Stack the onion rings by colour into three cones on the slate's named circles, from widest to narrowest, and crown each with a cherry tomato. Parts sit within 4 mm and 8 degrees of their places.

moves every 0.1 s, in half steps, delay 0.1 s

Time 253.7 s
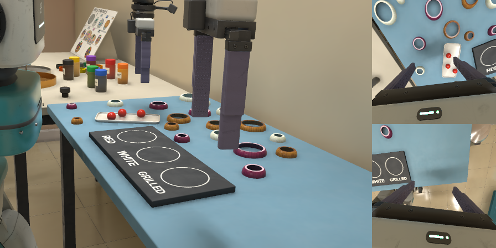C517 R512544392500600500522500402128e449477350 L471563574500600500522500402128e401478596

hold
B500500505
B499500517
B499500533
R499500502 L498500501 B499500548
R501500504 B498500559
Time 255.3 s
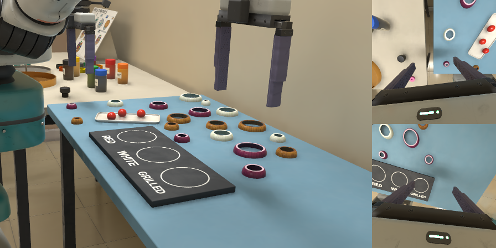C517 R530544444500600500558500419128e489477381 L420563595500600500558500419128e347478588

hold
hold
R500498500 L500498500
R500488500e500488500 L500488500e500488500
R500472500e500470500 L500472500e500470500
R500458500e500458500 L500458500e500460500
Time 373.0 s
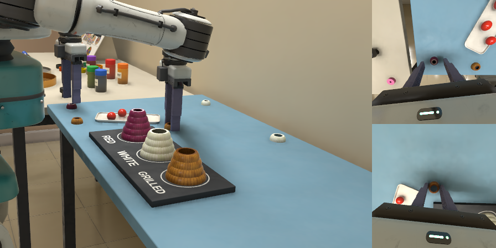C517 R496589537500600500535500406039e502520462 L417584576500600501558501419064e345513596

R500464492
R503460480
R507458458
R507460436e530482440
R507460417e534478424
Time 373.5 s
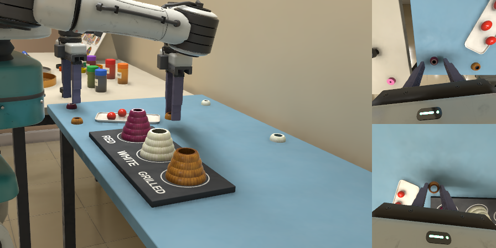C517 R496580532500600500535500406039e505516458 L417584576500600501558501419064e345513596

R510462406499500502500
R510466399
R510466399
R510470399
R510474399
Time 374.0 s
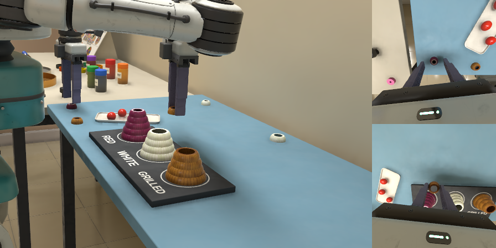C517 R499570507500600501535501406039e513512433 L417584576500600501558501419064e345513596

R510480397
R510486397
R510494399
R510500399e474486396
R510504399
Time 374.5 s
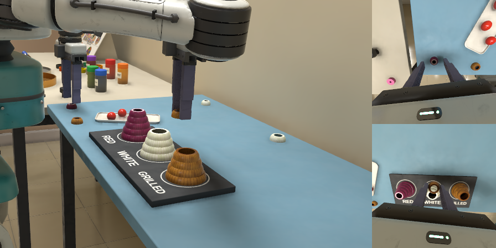C517 R501565482500600501535501406039e512510405 L417584576500600500558501419064e345513596

R509508401
R509516409
R509518420
R507518442
R503516464
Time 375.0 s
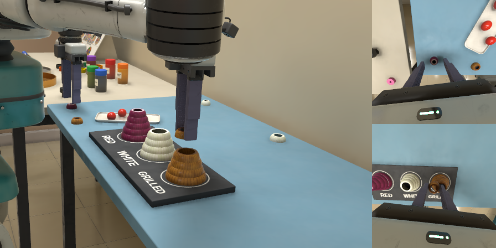C517 R504567456500600501535501406039e499508378 L417584576500600500558501419064e345513596

R501512482
hold
hold
L500500500500500500483
R502502501 L500504500
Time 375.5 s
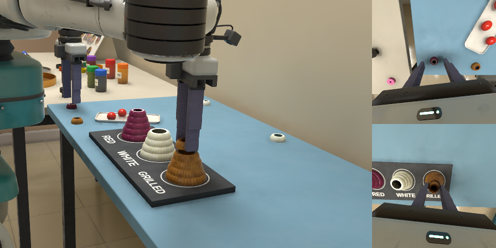C517 R505570449500600500535501407039e496507374 L417584576500600501558501419064e345513596

L501508498
R500504500 L501510498
R499504502 L500512500498500499500
R499504502 L500512500
R502504501 L498512499
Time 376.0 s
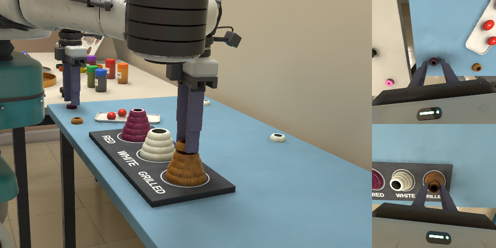C517 R505571449500600500535500406039e496507374 L418586576500600500558500419047e345514596

R502506501 L500510500
R500506500 L500510500
L500510500
R500502500 L500508500
R500502500
